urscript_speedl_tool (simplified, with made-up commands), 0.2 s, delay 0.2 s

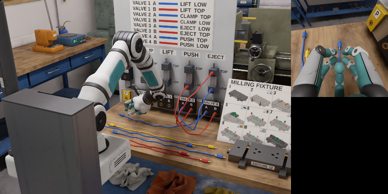R -104 752 1648, -60 64 47, 77 62 14, 24, tips 0 -24 146, 23 -7 147, 9 12 147, 12 -17 93, -14 -5 147. Base. Camera 799, -1 38 93, 100 3 0

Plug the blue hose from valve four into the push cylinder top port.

speedl(in_tool([0.012, -0.021, 0.102, -0.04, 0.04, 0.05]), a=5)
rq_move(216)
set_thumb([0.000, 0.000, 0.000])
set_index([0.000, 0.000, 0.000])
set_middle([0.000, 0.000, 0.000])
set_ring([0.000, 0.000, 0.000])
set_little([0.000, 0.000, 0.000])
set_base([0.000, 0.000, 0.00])
